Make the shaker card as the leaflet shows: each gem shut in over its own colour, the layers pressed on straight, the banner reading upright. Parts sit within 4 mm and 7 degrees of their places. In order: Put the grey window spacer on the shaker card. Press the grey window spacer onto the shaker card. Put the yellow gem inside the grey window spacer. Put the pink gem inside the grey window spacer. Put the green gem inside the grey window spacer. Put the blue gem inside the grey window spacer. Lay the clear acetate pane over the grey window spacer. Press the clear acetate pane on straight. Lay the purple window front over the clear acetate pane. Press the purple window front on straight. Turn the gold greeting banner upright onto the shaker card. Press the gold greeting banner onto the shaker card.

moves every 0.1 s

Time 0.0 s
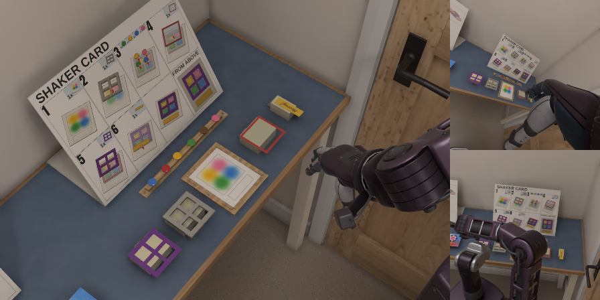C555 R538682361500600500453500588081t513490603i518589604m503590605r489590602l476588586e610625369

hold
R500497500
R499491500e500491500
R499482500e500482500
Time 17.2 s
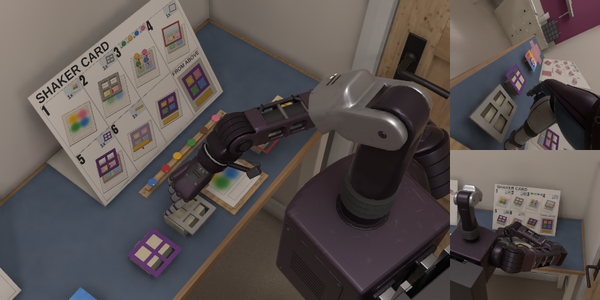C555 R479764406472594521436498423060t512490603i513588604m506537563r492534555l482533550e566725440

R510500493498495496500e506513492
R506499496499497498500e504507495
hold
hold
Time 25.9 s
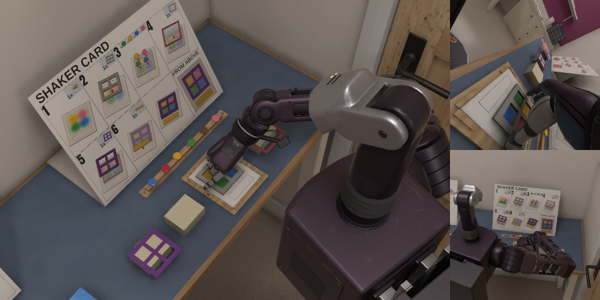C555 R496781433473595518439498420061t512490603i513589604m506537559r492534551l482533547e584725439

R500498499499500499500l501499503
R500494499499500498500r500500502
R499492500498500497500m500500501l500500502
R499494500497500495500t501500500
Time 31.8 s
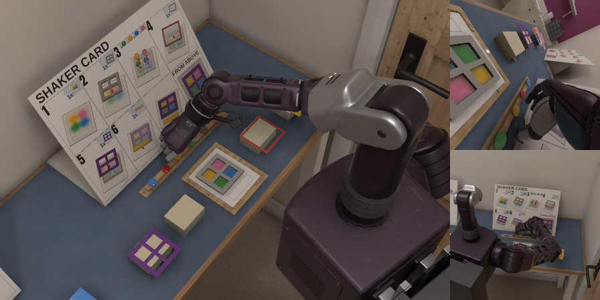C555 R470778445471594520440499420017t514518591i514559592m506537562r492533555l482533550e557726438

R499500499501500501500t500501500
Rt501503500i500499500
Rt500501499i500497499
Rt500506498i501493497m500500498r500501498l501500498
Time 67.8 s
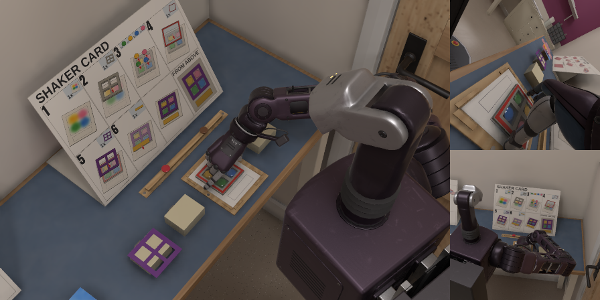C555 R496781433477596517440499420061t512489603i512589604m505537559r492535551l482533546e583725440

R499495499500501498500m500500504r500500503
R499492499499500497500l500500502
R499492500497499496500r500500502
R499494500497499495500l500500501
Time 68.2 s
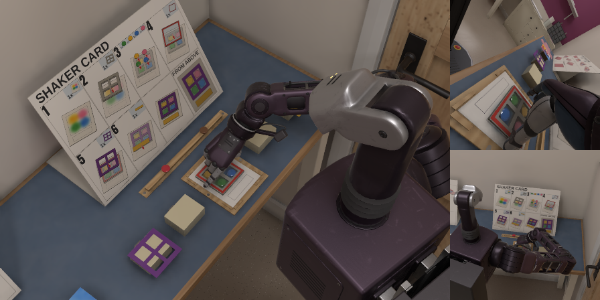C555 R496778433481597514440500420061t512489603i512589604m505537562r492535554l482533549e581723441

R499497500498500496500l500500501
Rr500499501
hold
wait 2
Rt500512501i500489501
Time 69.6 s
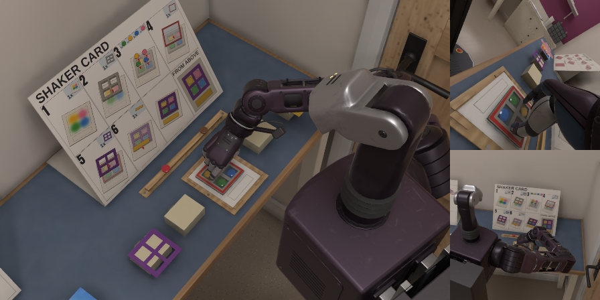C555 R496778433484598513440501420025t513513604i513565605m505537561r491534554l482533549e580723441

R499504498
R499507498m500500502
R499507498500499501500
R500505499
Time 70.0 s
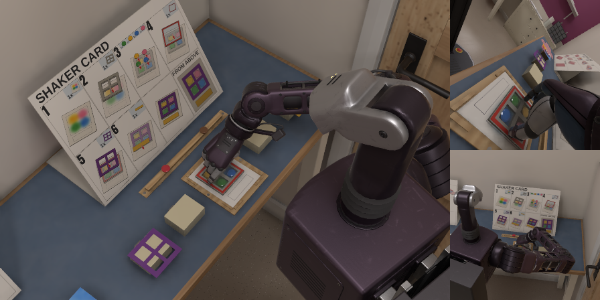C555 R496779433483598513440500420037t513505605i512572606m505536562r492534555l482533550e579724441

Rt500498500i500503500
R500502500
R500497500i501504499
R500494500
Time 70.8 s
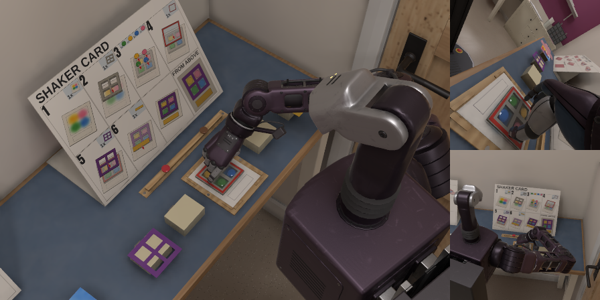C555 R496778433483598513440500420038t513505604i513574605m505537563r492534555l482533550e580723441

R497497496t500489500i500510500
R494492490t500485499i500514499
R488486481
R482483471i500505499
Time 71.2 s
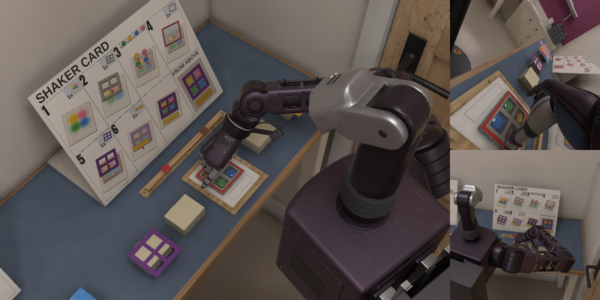C555 R494775429483598513440500420059t512491604i513588604m505537563r492534555l482533550e578723441

R476485462
R472491456501500501500
R471497453501500502500
R471499452501500502500
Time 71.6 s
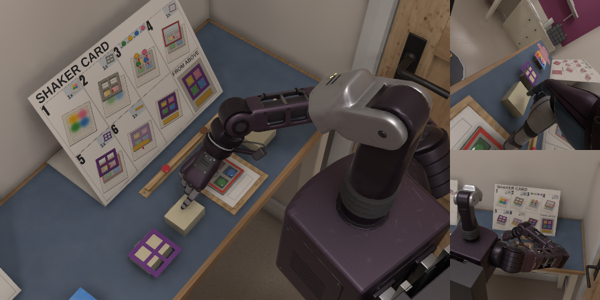C555 R483771413482597514440500420061t512489603i513589604m505537563r492534555l482533550e568726439

R471499452501500502500
R471500452501500502500
R471500453501500503500
R472500455
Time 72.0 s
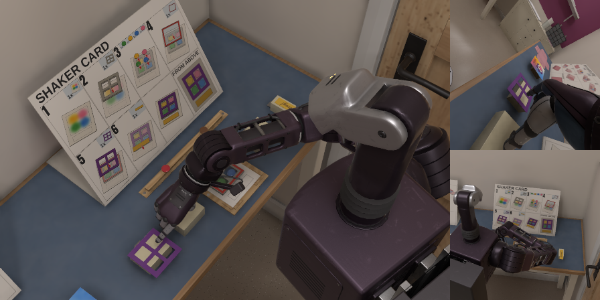C555 R472771393479597515440499420061t513489603i513589604m505537563r492534555l482533550e553732432

R477499463501500502500
R484500473
R491500484
R496500493
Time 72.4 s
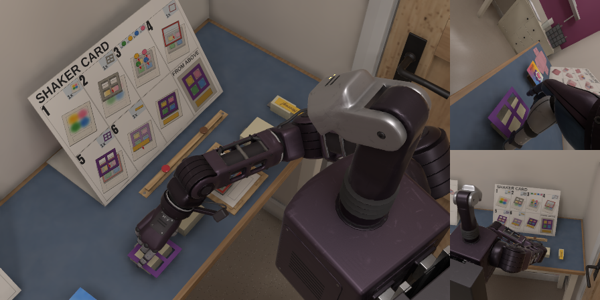C555 R464771382478596516440499420061t513489603i513589604m505537563r492534555l482533550e544734426

hold
hold
hold
hold
R499505499
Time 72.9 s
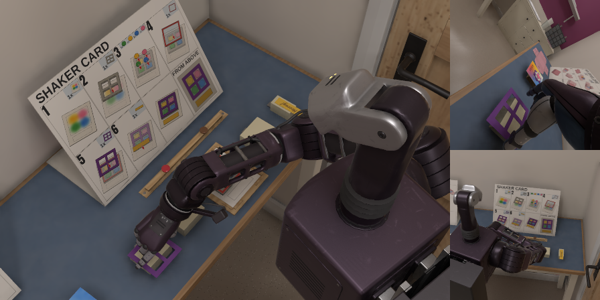C555 R464771381478596516440499420061t513489603i513589604m505537563r492534555l482533550e544734425

R499510500501501501500
R499512500
R499511500
R499510500
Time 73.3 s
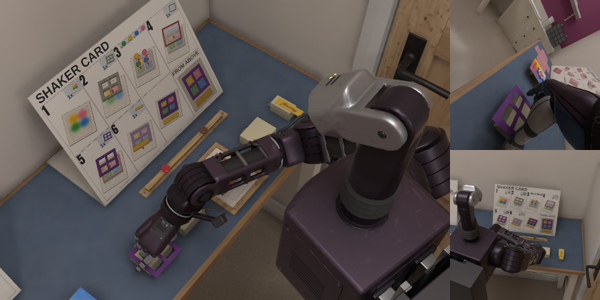C555 R464775382477596517439499420061t513489603i513589604m505537563r492534555l482533550e545736424

R499508499
R500505499
hold
hold
hold
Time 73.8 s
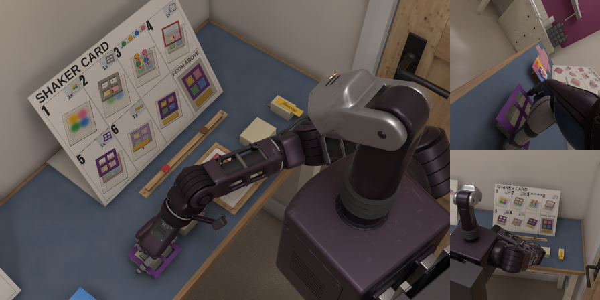C555 R464777382477596517440499420061t513489603i513589604m505537563r492534555l482533550e545737423

Rt500505501i500495501
hold
Rt500509501i500495501
R500501500t500503501i500499500
Rt500508502i500496501m500500499r500500499l500500499
Rt500509502i500494502m500500497r500500497l501500498
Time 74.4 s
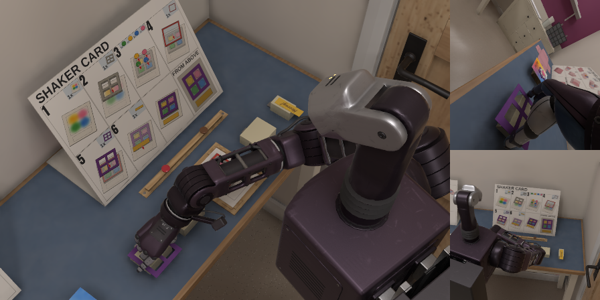C555 R463777381477596516440499420055t513493604i513584605m505537562r492534555l482533550e545737423

hold
Rm500500497l501500498
R500502499m500500497r500500498l500500498
Rr500500498l500500498
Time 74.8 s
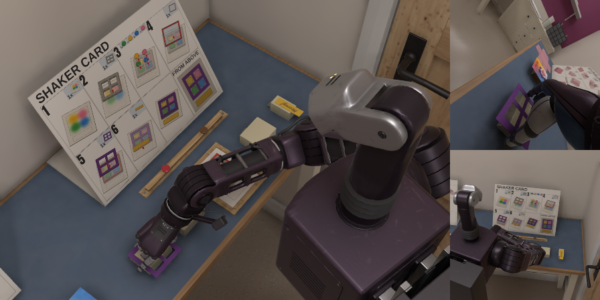C555 R464777382477596517440499420054t512495604i512585605m505537558r492534552l482533547e545737423

R499502499m500500497r500500498l500500498
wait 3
Rt500504501i500496501
Rt500501500i500499500
Rt500498500i500502500
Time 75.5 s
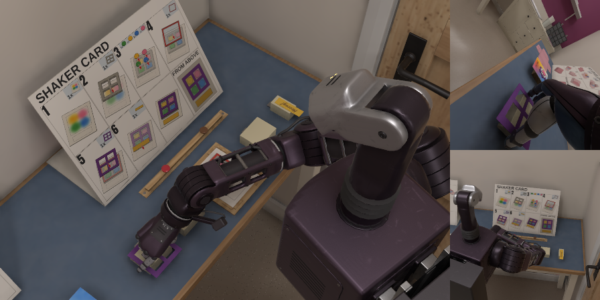C555 R464778382477596517439499420055t512494604i512585605m505537555r492533550l482533545e545737423

Rt500496499i500503499
hold
hold
Ri500502499
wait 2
Ri500503499
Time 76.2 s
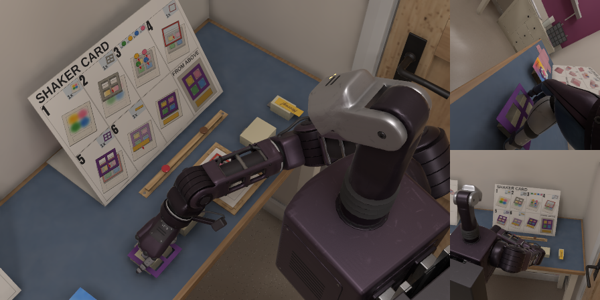C555 R463778381477596517440499420059t512490603i512587605m505537555r492533550l482533545e545737423

hold
hold
Rm500500503r500500502l500500501
Ri501500500m500500505r500500503
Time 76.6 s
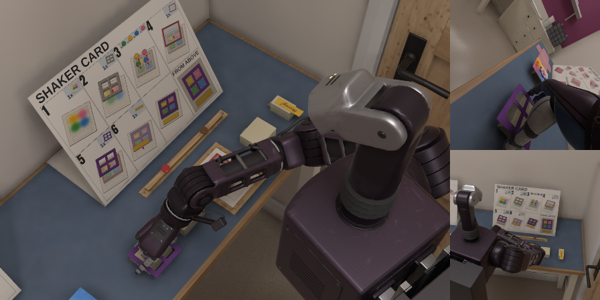C555 R463778382477596517440499420061t512490603i512589604m505536557r492533551l482533546e545737423

Rt501500500m500500505l500500501
Rm500500504r500501503l500500501
Rr500500502l500500501
Rl500500501
Ri500502499l500500501
Ri500503499l500500501
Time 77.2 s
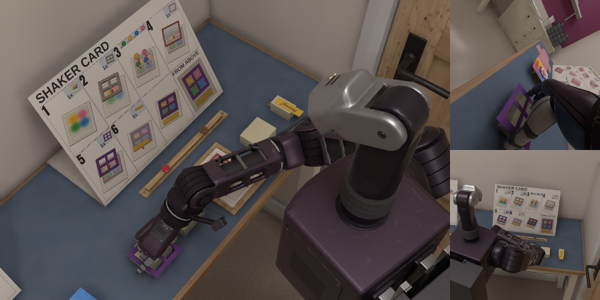C555 R463778382477596517440499420059t513490603i513587604m505536562r492533555l482533548e545737423

Rl500500502
hold
Ri500501500
Ri500499500r500500501
hold
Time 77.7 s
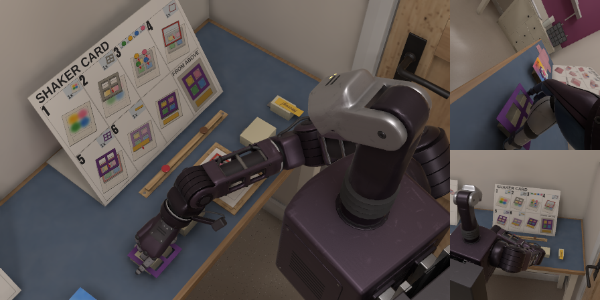C555 R463778382477596517440499420060t513490603i513589604m505536562r492533555l482533550e545737423

hold
hold
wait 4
R500498499
R500497499
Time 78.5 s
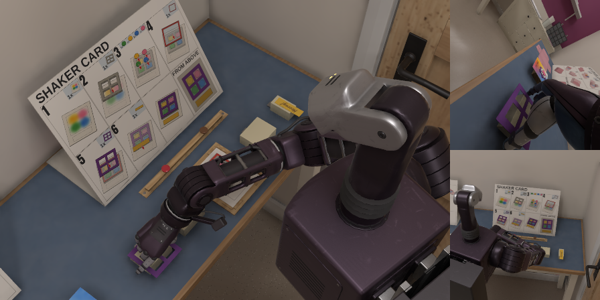C555 R464777381477596517440499420060t513490603i513589604m505536562r492533556l482533550e545737423

hold
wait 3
Rt500501501i500499501
R500501500499500499500t500510501i500489502
Rt500509501i500490501
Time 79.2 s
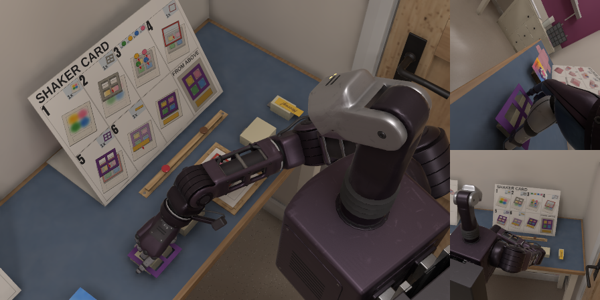C555 R464777382477596516440499420057t513491604i513586605m505536562r492533556l482533550e545737423

R500501500t500503501i500493501
Rt500503501r500501499
R500502499t500506501i500492502m500500498r500500498l501500498
Ri500493502m500500497r500500497
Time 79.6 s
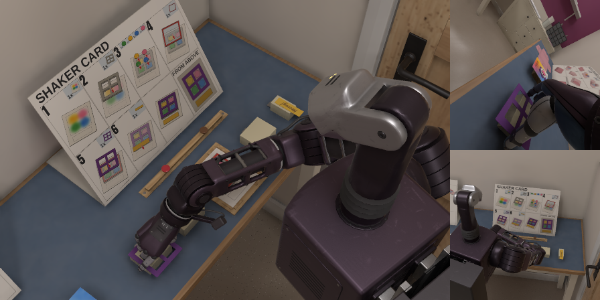C555 R464778382478596516440499420055t512492604i513582605m505536562r492534555l482533549e545737423

Rt501510502i500491501
R500501499m500500497r500500498l500500498
Rt501509502r500500498
hold
Rm500500498r500500498l500501498
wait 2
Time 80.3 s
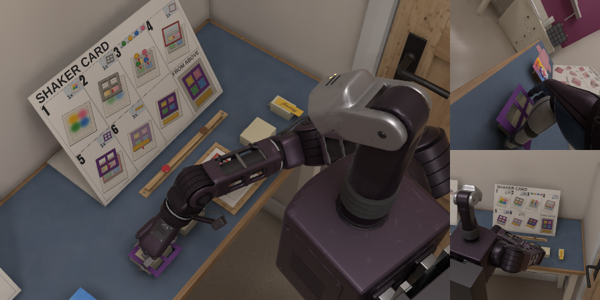C555 R464778382478596516440499420054t512493604i513582605m505537556r492533550l482534545e545737423

R500498499m500501499r499501499
R500496499
R499494500
R499494500
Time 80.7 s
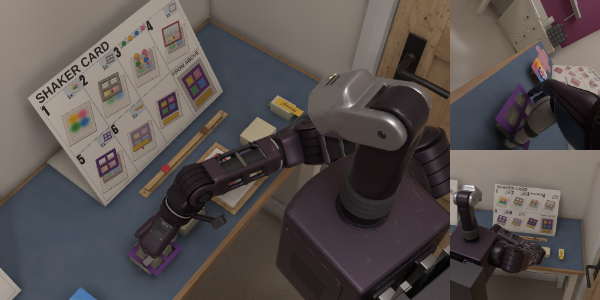C555 R464776382478596516439499420054t513493604i513582605m505537555r491534549l482534545e545736424

hold
R500499499
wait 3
R502493502t499508502r500501499
R505487507
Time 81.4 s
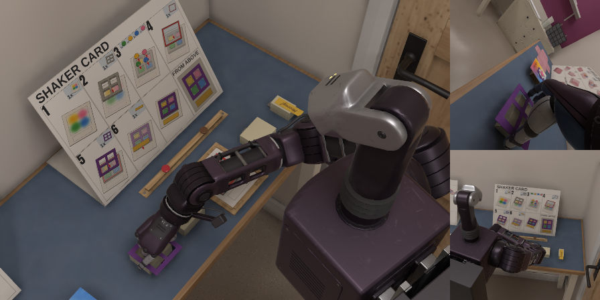C555 R464775382478596516440499420054t513493604i513582605m505537555r491534549l482534545e545736424

R512489518
R518496528
R522500533
R522500534500500499500
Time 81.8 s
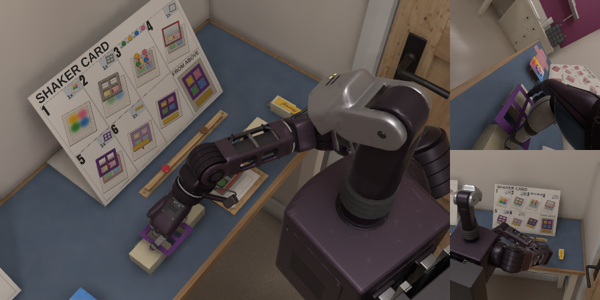C555 R470772392477596516440499420054t512493604i513581605m505537555r491535549l482534545e553733431

R522500534
R521500533
R522500533
R522501534499500499500
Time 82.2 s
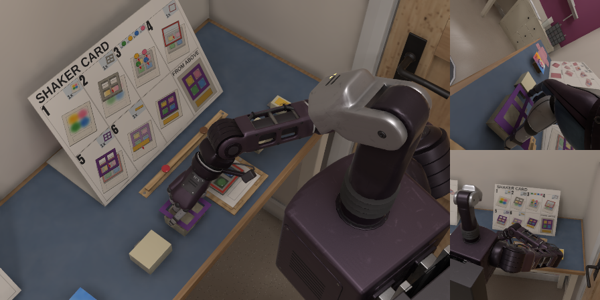C555 R479772407478596516439499420054t512493604i513581605m505537555r491535549l482534545e565729437

R521501533
R521500533e524486510
R522500533
R522501534
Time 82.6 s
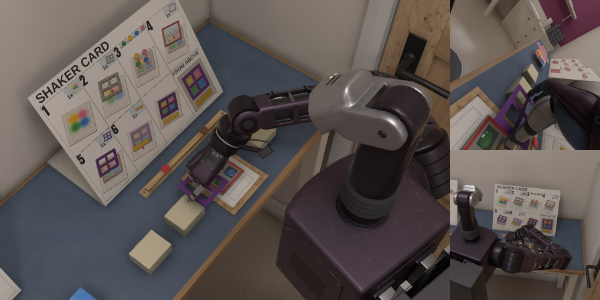C555 R488772421479597515439499420054t512493604i513581605m505537555r491535549l482534545e575723441

R520503531
R518506528500500499500
R512511518
R506515509
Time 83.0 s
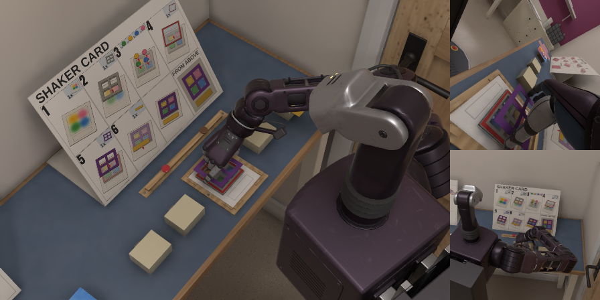C555 R496775432479597515439499420054t512493604i513581605m505537555r491535549l482534545e581721442

R501511501
R500504499
hold
hold
hold
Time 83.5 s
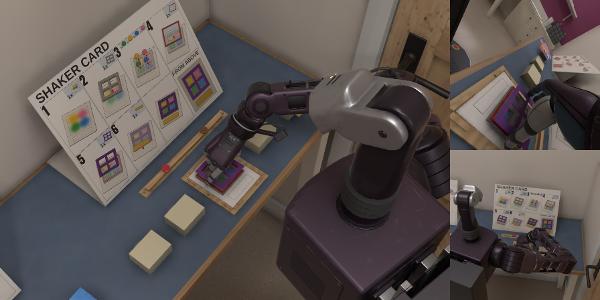C555 R496778433479597515439499420054t512493604i513581605m505537555r491535549l482534545e581722441

R500504499
R500507498
R500508498
R499506499
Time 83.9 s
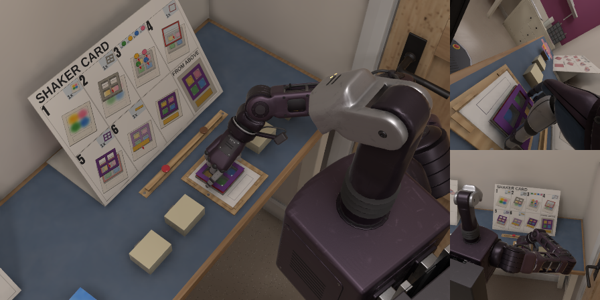C555 R496780433479597515439499420054t512493604i513581605m505537555r491535549l482534545e581723441

hold
hold
Rt501508502
hold
Rt501506501i500494501
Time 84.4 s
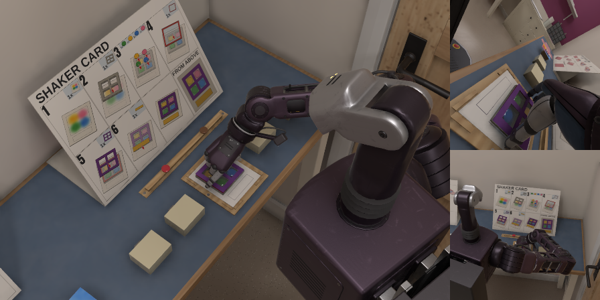C555 R496781433479597515439499420054t512493604i513581605m505537555r491535549l482534545e581724440

Rt500502500i500498500
Rt500499500i500501500
Rt499497499i500503500
Rt500497499i500505500
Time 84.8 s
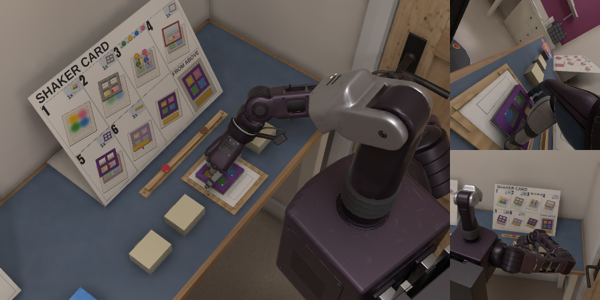C555 R496781433479597515439499420057t512491604i512584605m505537555r491535549l482534545e581724440

Ri500507498m500499503r500500502l500500501
Ri501504499m500500505
Rm500500505r500499505l501498503
Rm500500504l501498503
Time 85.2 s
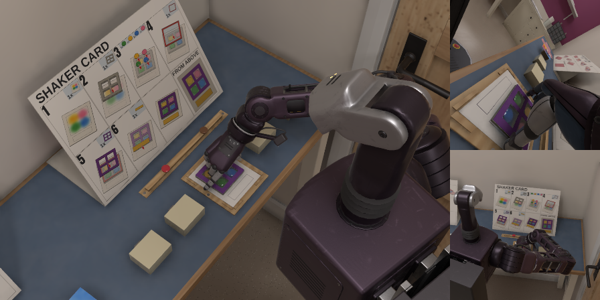C555 R496781433479597515439499420061t512489603i513588604m505537560r492535551l482534546e581724440

Rr500499504
Rr500500502l500500502
Ri500501500
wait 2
Rl500500501
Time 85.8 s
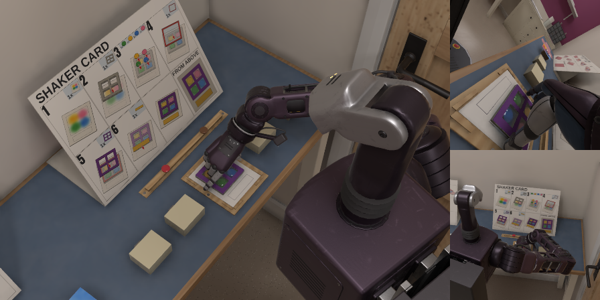C555 R496781433479597515439499420061t512489603i513589604m505537562r492534555l482532550e581724440

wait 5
R500499499
R500495499500500499500
R500492500
R500491501499500497500
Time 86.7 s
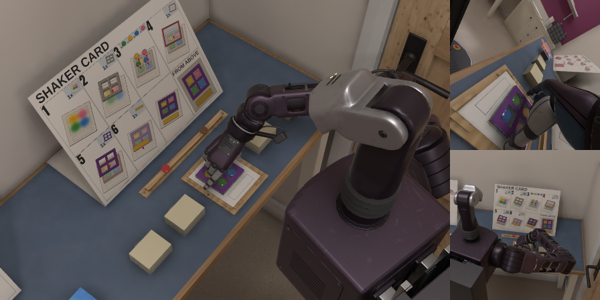C555 R496779433480597515439500420061t512489603i513589604m505537562r492534555l482532550e581723441

R501493501498499496500
hold
hold
hold
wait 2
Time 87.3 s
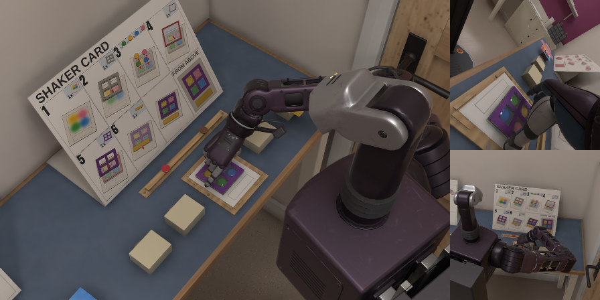C555 R497778433483598513440500420061t512489603i513589604m505537562r492534555l482532550e580722442

Rt500511502i499489502
hold
Ri499493501
Rt500505500i500497500
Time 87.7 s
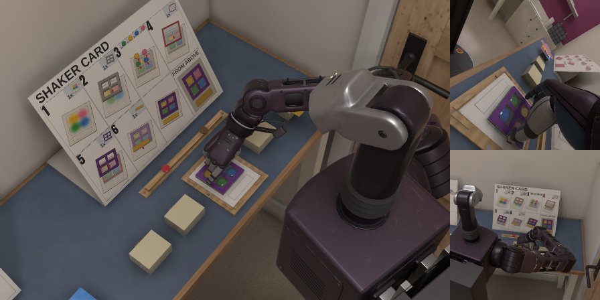C555 R497778433483598513440500420044t512501605i512578606m505537562r492534555l482532550e580722442

Rt500504500i500497500
hold
Rt500501500i500501500
Rt501512500i501489500m500500499r500500499l500501499
Rt500501500i500498500m500500501r500500501l500501500
Rt501514499i501487499m500500499r500500499l500500499
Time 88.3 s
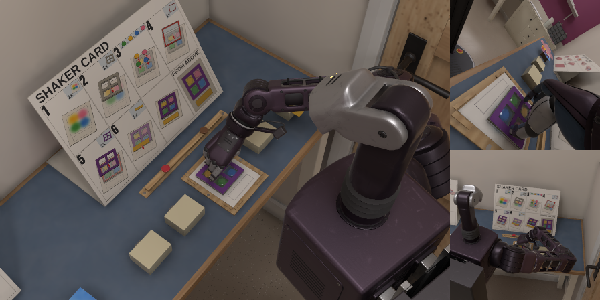C555 R497778433483598513440500420034t513508605i513571606m505537562r492534555l482533550e580722442

R499501499t500495499i500504499m500500501r500500501l501500500
R499504499500501500500t500495500
R499506499l500500501
R499506499i500503500
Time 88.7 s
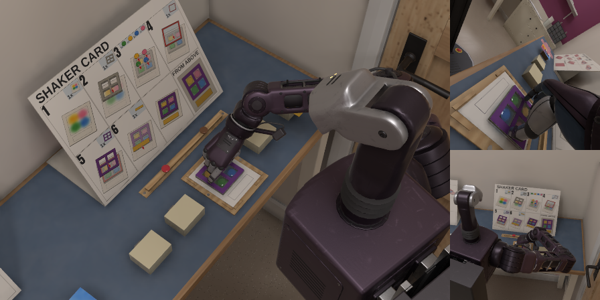C555 R496779433483598513439500420038t513505605i513573605m505537563r492534556l482533550e580723441

R500505499
R500505499
R500502499
R500496500i500503500
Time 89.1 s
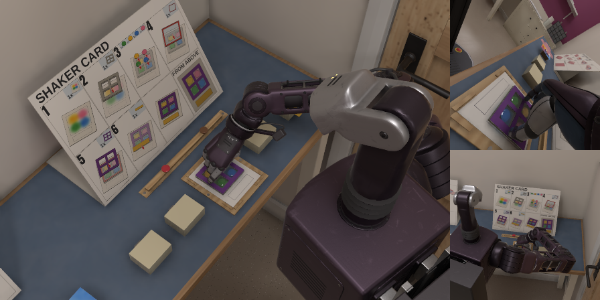C555 R496779433483598513439500420038t512505605i512574605m505537563r492534556l482533550e580723441

R500494500t500499499
R499494499i500501500
Ri500499500
Rt500500501
